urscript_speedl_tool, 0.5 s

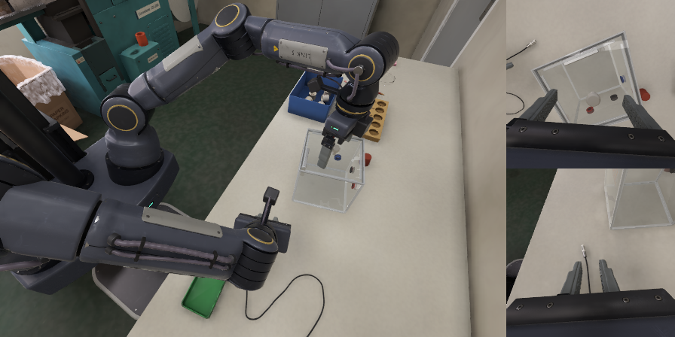R 29 533 248, 16 76 63, 97 0 -25, 27. L 195 426 383, 0 100 0, 67 0 74, 106. Camera 596, -1 79 61, 100 1 0

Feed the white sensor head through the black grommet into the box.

speedl(in_tool([0.001, -0.009, 0.042, 0.12, 0.00, -0.13]), a=5) # right
rq_move(199) # right
speedl(in_tool([-0.013, -0.026, -0.010, -0.24, 0.04, -0.69]), a=5) # left
rq_move(10) # left
